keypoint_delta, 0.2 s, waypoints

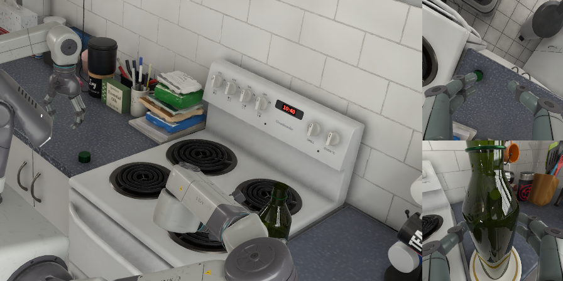R 221 801 1090, 92 31 25, 26 0 -97, 81, tips 0 -50 145, 12 48 147, -12 48 146. L -328 829 1570, 0 100 0, -94 0 33, 52, tips 0 35 145, 12 -34 147, -12 -34 147. Camera 964, 5 47 88, 99 -11 0

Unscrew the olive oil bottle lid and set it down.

R500500500498499507502499493t500496500i500504500m500504500 L500500500504500498496500501t500500500i500500500m500500500
